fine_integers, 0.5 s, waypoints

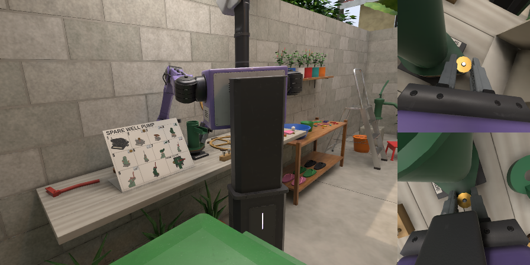R 494 116 881, -16 40 -90, 93 37 0, 27. L 419 242 881, -47 -55 -69, -76 65 0, 27. Base. Camera -929 363 1282, 96 -16 -23, -17 -98 -5
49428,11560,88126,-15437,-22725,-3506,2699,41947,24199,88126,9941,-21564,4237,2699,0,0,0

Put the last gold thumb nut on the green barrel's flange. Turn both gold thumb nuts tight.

49447,11371,88107,-11642,-24542,-2692,3899,41842,24190,88113,13197,-20076,5759,3895,5,0,12
